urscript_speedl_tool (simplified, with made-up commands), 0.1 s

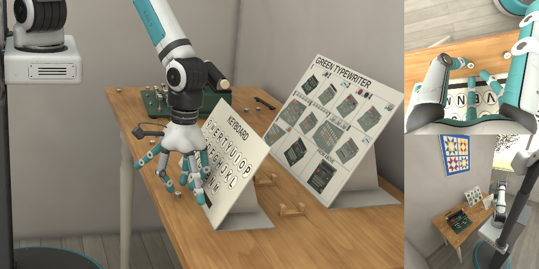R -13 550 1237, 0 100 0, 75 0 66, 35, tips 0 -25 147, 112 -36 130, 15 21 147, -15 21 147, -112 -36 130. Base. Camera 580, 2 33 94, 100 -7 0

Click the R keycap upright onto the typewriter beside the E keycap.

speedl(in_tool([0.004, -0.014, 0.030, 0.00, 0.00, -0.17]), a=5)
rq_move(199)
set_thumb([0.000, 0.000, 0.000])
set_index([0.000, 0.000, 0.000])
set_middle([0.000, 0.000, 0.000])
set_ring([0.000, 0.000, 0.000])
set_little([0.000, 0.000, 0.000])
set_base([0.000, 0.000, 0.00])
